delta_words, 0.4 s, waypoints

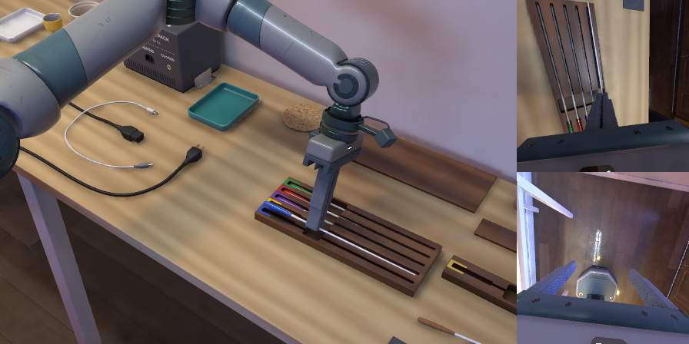R -90 617 138, 0 100 0, -60 0 -80, 128. L 93 813 767, -21 93 -31, -52 -37 -77, 2. Camera 859, -1 67 74, 100 1 0

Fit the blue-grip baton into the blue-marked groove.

R right 0 tipaway 0 L left 2 down 6 near 1 tipaway 0 close 2
